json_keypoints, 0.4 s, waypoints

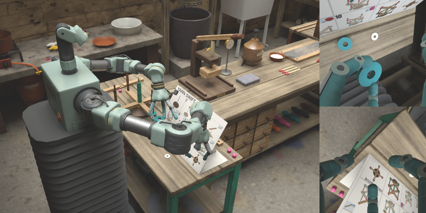R 439 -387 938, -1 0 -100, -26 97 0, 60, tips 0 -41 146, 32 18 146, -31 18 146. L 448 -78 951, -9 -42 -90, 33 -87 37, 82, tips 0 87 145, 9 -4 147, -43 -24 148. Base. Camera -290 -1254 1959, 43 71 -56, 85 -52 -1
{"right": {"points": [440.0, -387.0, 1057.9, 449.5, -425.6, 937.9, 428.8, -348.4, 938.0], "thumb": [0.0, -41.1, 146.1], "index": [31.6, 18.1, 145.8], "middle": [-31.4, 18.2, 145.7]}, "left": {"points": [459.7, -26.6, 1059.2, 465.1, -121.5, 970.1, 431.7, -33.5, 932.1], "thumb": [0.0, 87.2, 145.2], "index": [9.1, -3.6, 147.0], "middle": [-43.1, -23.9, 148.1]}, "base": [0.0, 0.0, 0.000]}

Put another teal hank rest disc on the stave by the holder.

{"right": {"points": [439.9, -387.1, 1057.9, 451.0, -431.5, 937.8, 427.1, -342.7, 938.0], "thumb": [0.0, -44.0, 146.2], "index": [38.2, 22.1, 146.7], "middle": [-38.2, 21.7, 146.6]}, "left": {"points": [505.4, 89.9, 1126.3, 553.5, 22.1, 1029.5, 492.6, 76.6, 1000.1], "thumb": [0.0, 87.4, 145.1], "index": [-0.7, -6.3, 143.4], "middle": [-32.3, -19.1, 146.9]}, "base": [-0.2, -0.3, 0.000]}
